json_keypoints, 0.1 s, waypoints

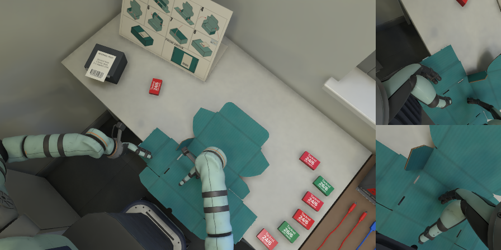R 408 14 48, -72 15 -68, 66 -14 -73, 81, tips 13 -10 103, 18 88 104, 4 87 105. L 368 172 74, 40 -86 -31, -9 -38 92, 45, tips 13 -10 104, 18 -68 105, 4 -68 105. Base. Camera 320 -52 1058, 22 19 -96, 68 -73 1
{"right": {"points": [494.2, -4.6, 129.2, 374.6, 20.8, 84.5, 441.5, 6.5, 10.7], "thumb": [12.9, -10.4, 103.3], "index": [17.7, 87.9, 103.7], "middle": [3.6, 87.3, 105.4]}, "left": {"points": [319.2, 274.8, 111.5, 364.9, 159.5, 104.0, 370.5, 183.8, 44.2], "thumb": [12.7, -10.4, 104.5], "index": [17.5, -67.7, 105.3], "middle": [3.7, -68.0, 104.8]}, "base": [0.0, 0.0, 0.000]}

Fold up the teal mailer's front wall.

{"right": {"points": [494.3, -6.5, 123.9, 374.3, 19.1, 80.4, 440.4, 4.4, 6.0], "thumb": [13.0, -10.2, 103.3], "index": [17.7, 84.9, 105.7], "middle": [3.6, 94.4, 104.5]}, "left": {"points": [216.5, 256.6, 80.7, 274.9, 146.9, 82.9, 275.7, 165.2, 20.9], "thumb": [12.6, -10.5, 104.5], "index": [17.7, -68.2, 105.4]}, "base": [0.2, 0.0, 0.000]}
